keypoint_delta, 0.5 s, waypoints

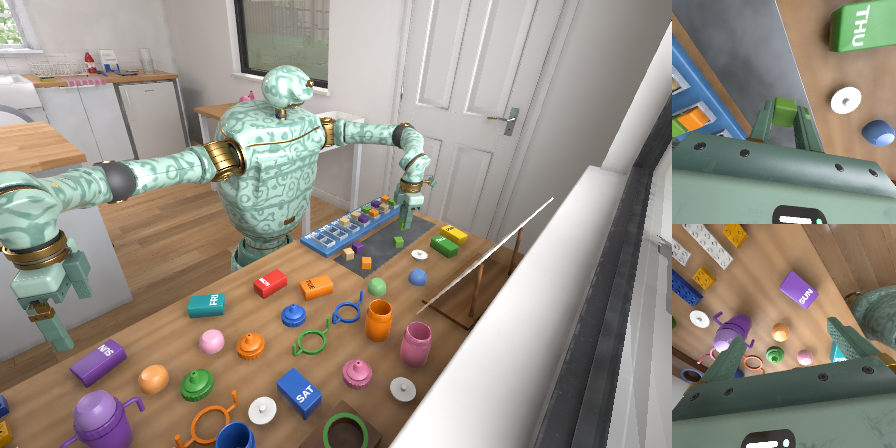R -424 428 389, 1 100 0, -35 0 94, 110. L 247 541 925, 0 100 0, 21 0 -98, 27. Base. Camera 1411, 2 51 86, 100 -4 0

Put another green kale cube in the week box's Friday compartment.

L391487516474500509523499494 B500500500
